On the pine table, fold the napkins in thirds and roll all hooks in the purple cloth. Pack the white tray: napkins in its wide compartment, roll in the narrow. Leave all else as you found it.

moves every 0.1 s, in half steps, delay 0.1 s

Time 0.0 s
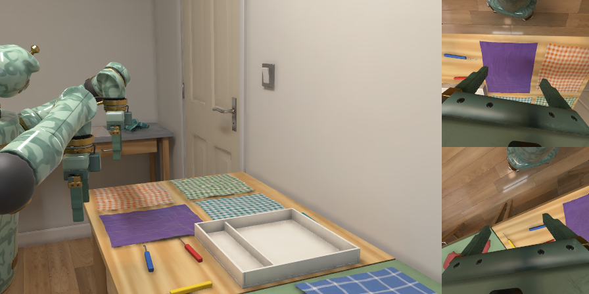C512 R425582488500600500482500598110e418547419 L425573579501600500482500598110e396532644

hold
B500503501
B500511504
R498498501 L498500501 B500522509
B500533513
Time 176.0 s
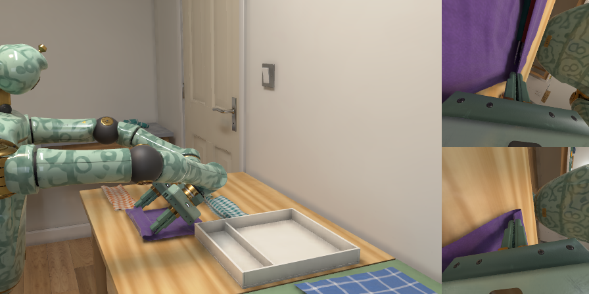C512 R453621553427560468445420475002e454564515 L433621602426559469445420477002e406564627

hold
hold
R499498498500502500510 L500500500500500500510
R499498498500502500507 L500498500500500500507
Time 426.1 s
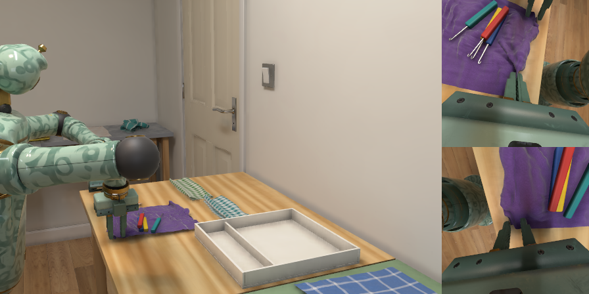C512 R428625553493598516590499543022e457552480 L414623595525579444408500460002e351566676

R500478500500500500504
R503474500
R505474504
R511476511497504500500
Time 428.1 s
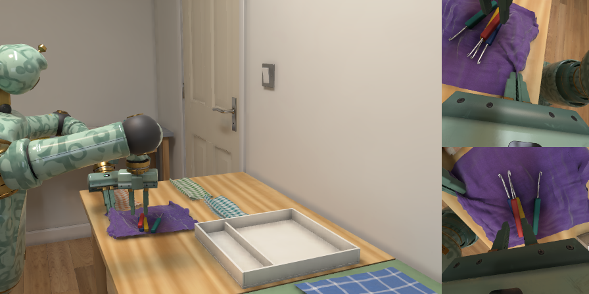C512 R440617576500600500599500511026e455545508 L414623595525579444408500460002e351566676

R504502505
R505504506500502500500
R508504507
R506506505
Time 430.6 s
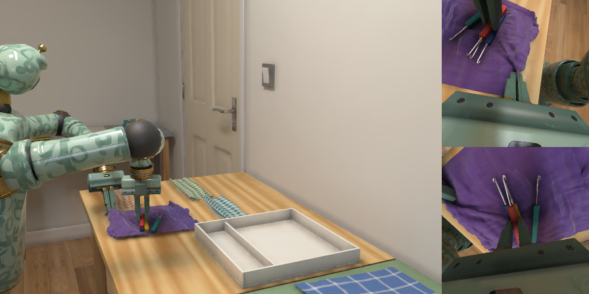C512 R442622578500600500599500510013e455549510 L414623595525579444408500460002e351566676

hold
hold
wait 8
R500496500
R500494500500492500500
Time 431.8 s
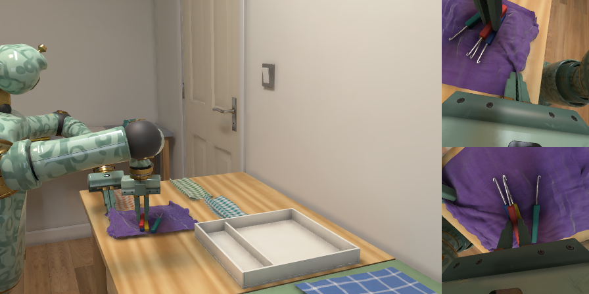C512 R442622578500600500599500511012e455548510 L414623595525579444408500460002e351566676

R497496500500484500500
R497498500500482500500
R497500500500482500500
R498502501500488500500
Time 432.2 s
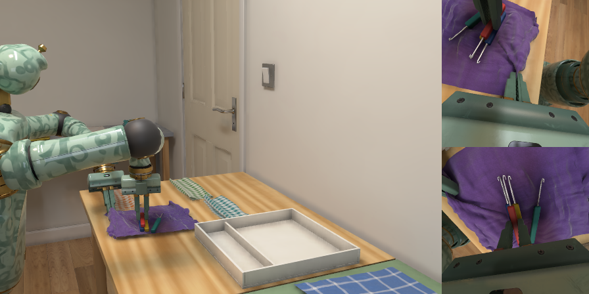C512 R442621578500600500597500522012e455548510 L414623595525579444408500460002e351566676

hold
hold
R499500498
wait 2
R497498500
R496498498
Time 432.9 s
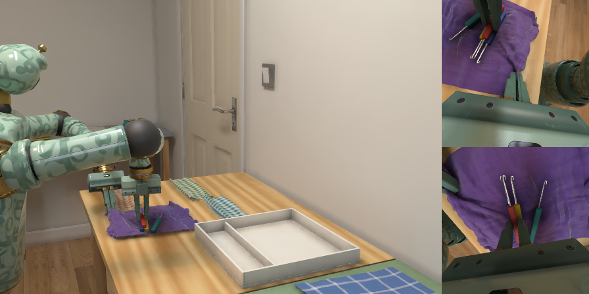C512 R442622578500600500597500524012e455548510 L414623595525579444408500460002e351566676

R494498499
R494498499
hold
R497500500500500500509
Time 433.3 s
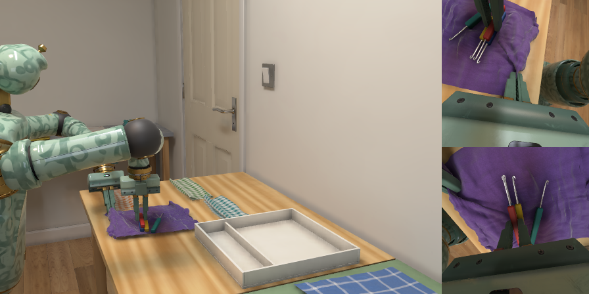C512 R441622578500600500597500524012e454548510 L414623595525579444408500460002e351566676

hold
hold
hold
hold
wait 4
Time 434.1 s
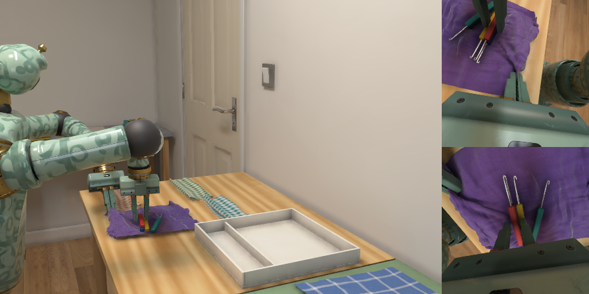C512 R441622578500600500597500524021e454548510 L414623595525579444408500460002e351566676

hold
R500488500
R500478500
R499478498
R502482499
R508488501500506500500
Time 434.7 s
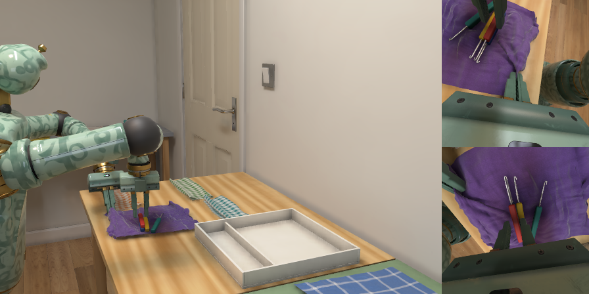C512 R441619578500600500597500524021e454546510 L414623595525579444408500460002e351566676

R518494501500512500500
R528498501500518500500
R536498500500522500500
R535498503500524500500
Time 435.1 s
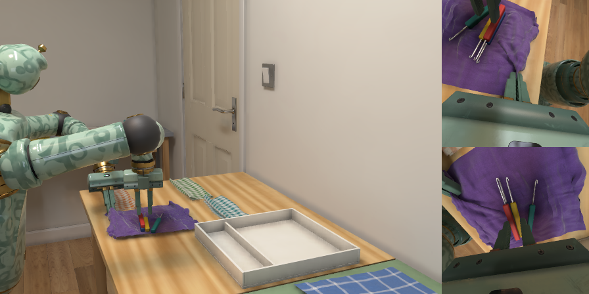C512 R446617578500600500599500515021e454546509 L414623595525579444408500460002e351566676

R531500501500522500500
R523502500499518498500
R516506501499512498500
R510512500500510500500
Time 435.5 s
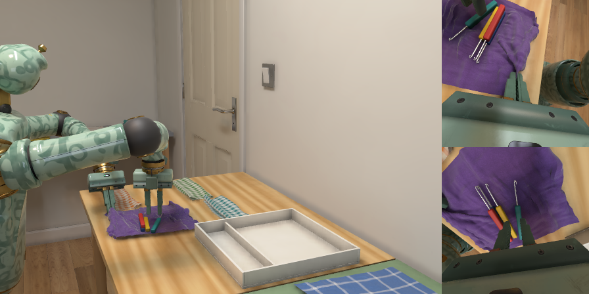C512 R452618579500600500600500500021e455547509 L414623595525579444408500460002e351566676

R506516498500508500500
R503510498
R500502500
hold
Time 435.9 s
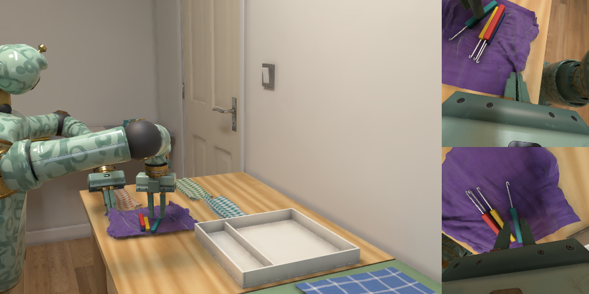C512 R453620579500600499600500495021e455548509 L414623595525579444408500460002e351566676

hold
R500500500500500500497
R499500506
R499502508
R499502508
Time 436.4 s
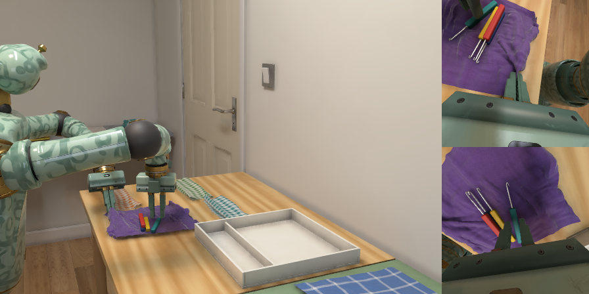C512 R453620580500600499600500495018e455549510 L414623595525579444408500460002e351566676

R499504508
R501506507
R500506503
R498506501
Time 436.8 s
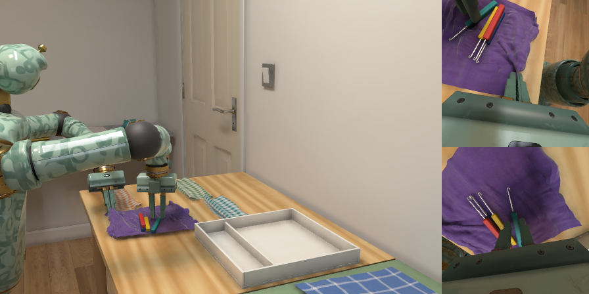C512 R454622581500600499600500495018e454550512 L414623595525579444408500460002e351566676

R499508498
R499510498
R499510498
R500508500
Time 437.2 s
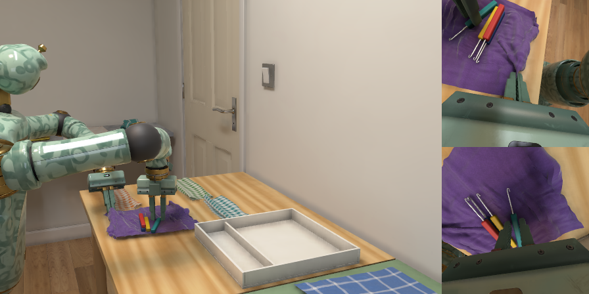C512 R453624581500600499600500495018e454551512 L414623595525579444408500460002e351566676

R500504500
hold
hold
R497498500502500499497
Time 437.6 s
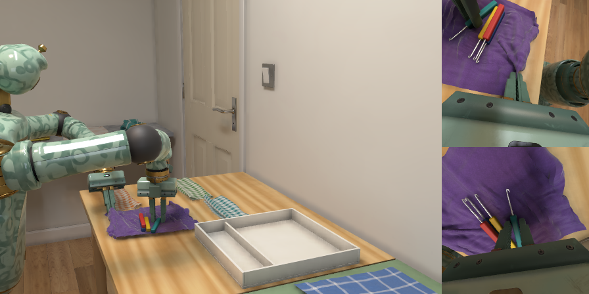C512 R454625581500600499600500495018e454551512 L414623595525579444408500460002e351566676

hold
R500498500500500500497
hold
R499500498500500500497
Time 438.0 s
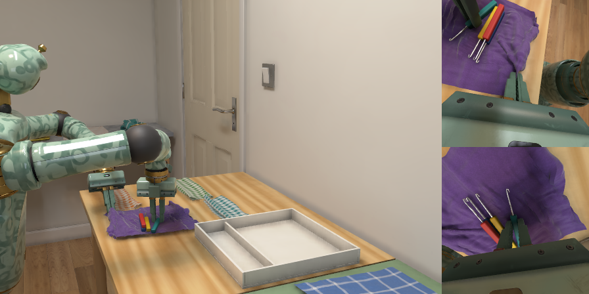C512 R454625581500600500600500495013e455551512 L414623595525579444408500460002e351566676

hold
R499498498500500500497
hold
hold
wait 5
